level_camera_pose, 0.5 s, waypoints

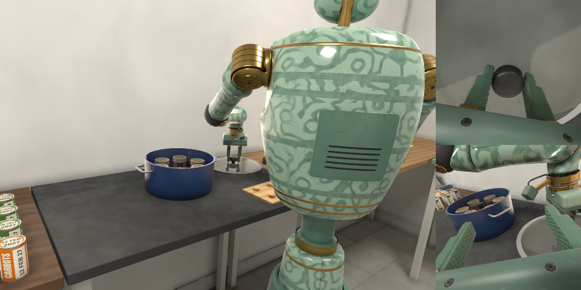R 249 286 1295, -100 1 5, 5 0 100, 90. L 99 429 1425, 0 100 0, -100 0 -3, 37. Base. Camera 479, 1 25 97, 100 -6 0
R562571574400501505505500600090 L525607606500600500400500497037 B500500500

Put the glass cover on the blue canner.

L519577600500600500401500510027
